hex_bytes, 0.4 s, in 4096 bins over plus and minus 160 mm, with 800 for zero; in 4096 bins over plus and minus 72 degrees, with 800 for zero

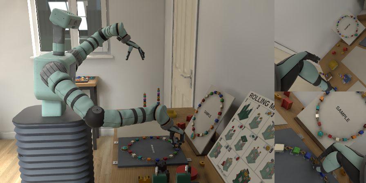R 186 544 1088, 0 100 0, 99 0 11, 5, tips 13 26 105, 13 50 106, 5 37 61. L -16 174 1523, 0 100 0, -100 0 -8, 81, tips 13 10 103, 18 -89 104, 3 -90 105. Base. Camera 567, 0 24 97, 100 1 0

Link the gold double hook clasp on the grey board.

80880C8057FD8057FEF737F87F48078008008008008008007F97F9803800800800000800800800800800800800800800800800800
